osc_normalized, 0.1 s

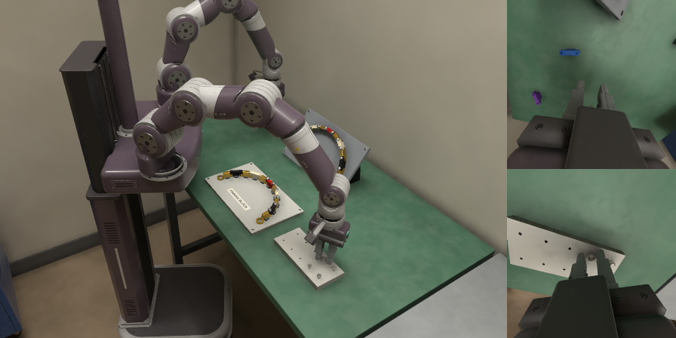R 494 -372 887, 0 0 -100, 86 -51 0, 22. L 393 285 955, 0 0 -100, -80 -60 0, 26. Base. Camera 268 -1169 1753, 4 81 -59, 100 -4 1

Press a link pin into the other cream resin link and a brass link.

[0.000, 0.000, 0.000, 0.000, 0.000, 0.000, 0.53, 0.000, 0.000, 0.000, 0.000, 0.000, 0.000, 0.44, 0.000, 0.000, 0.000]
